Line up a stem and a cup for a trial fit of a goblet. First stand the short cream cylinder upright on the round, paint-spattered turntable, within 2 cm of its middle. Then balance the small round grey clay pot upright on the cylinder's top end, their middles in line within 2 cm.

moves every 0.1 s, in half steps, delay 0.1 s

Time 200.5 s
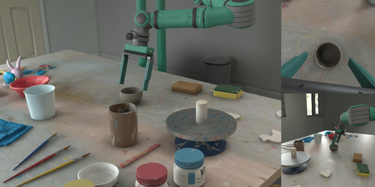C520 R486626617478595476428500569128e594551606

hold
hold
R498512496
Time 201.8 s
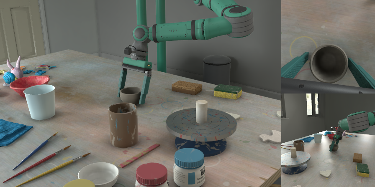C520 R483639613477595477428500569121e593559607

hold
R502500498
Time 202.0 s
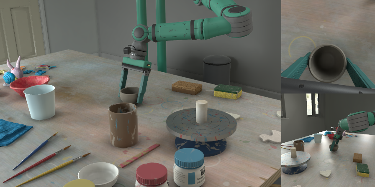C520 R482639614477595477428500570103e592559607

hold
R502500498
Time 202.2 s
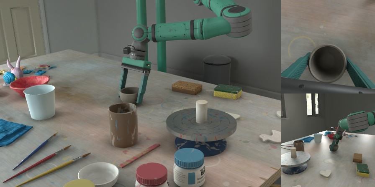C520 R482639614477595477428500569103e592559607

R502500498
hold
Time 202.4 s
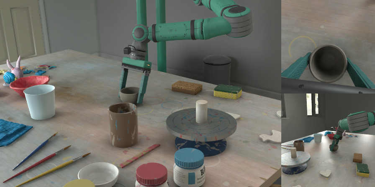C520 R482639613477595477428500569103e592559607

R500500502
hold
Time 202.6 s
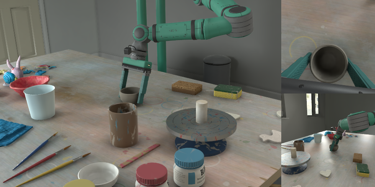C520 R483639613477595477428500569103e592559607

hold
R500498500500500500496
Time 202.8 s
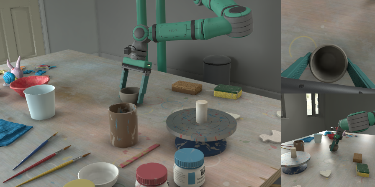C520 R483639613477595477428500569103e592560607

hold
R500500500500500500496
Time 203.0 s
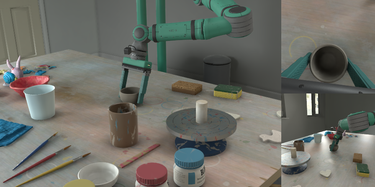C520 R483639613477595477428500569099e592559607

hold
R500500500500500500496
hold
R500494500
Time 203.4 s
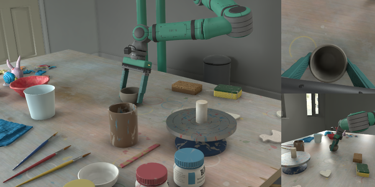C520 R483639613477595477428500569098e592559607

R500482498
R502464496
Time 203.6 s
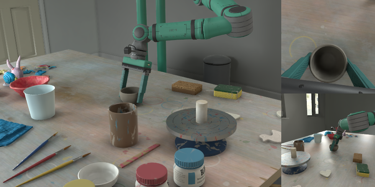C520 R483638613477595477428500569098e592559607

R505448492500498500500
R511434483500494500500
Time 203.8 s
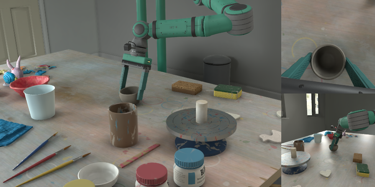C520 R483634613477595477428500569099e593557606

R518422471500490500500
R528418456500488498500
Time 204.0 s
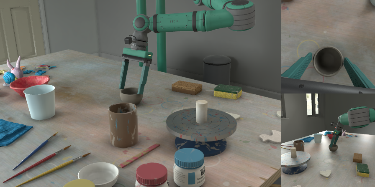C520 R484626611478594476426500567099e594553606

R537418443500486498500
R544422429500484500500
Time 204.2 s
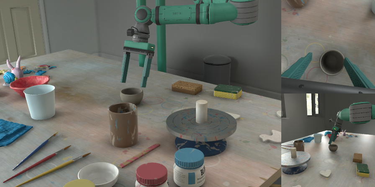C520 R487618606479595475423500564099e597548606

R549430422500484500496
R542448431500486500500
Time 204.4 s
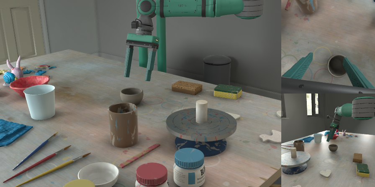C520 R492609598481595474419500559094e601543606

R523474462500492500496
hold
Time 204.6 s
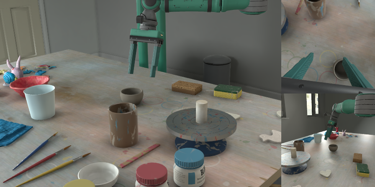C520 R496605591482595473417500555087e606539607

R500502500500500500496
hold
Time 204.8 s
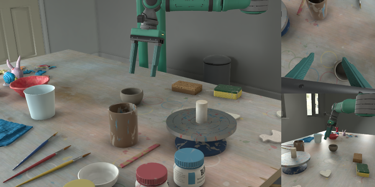C520 R497604591482595473416500555083e606539608

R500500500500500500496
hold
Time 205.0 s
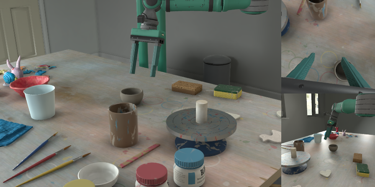C520 R497605591482595473416499555079e606539608

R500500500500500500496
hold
